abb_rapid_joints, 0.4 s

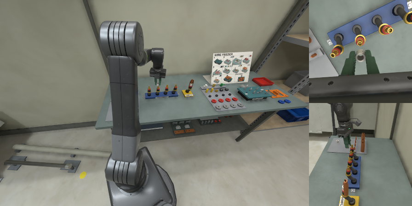R joints 37 36 70 0 67 5, 479 -396 165, 10 -8 -99, -66 -75 -1, 20. Torso joints 431. Base. Camera -98 -42 620, 62 -35 -70, -49 -87 0
MoveAbsJ [36.7,35.7,70.4,-0.3,66.6,4.6], vmax, fine, tool0;
g_MoveTo 19.9;
Set_torso [431.3];
Set_base [0.0,0.0,0.0];

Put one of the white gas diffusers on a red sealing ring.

MoveAbsJ [45.4,41.1,61.7,-0.8,67.5,3.1], vmax, fine, tool0;
g_MoveTo 0.2;
Set_base [0.0,0.1,0.0];
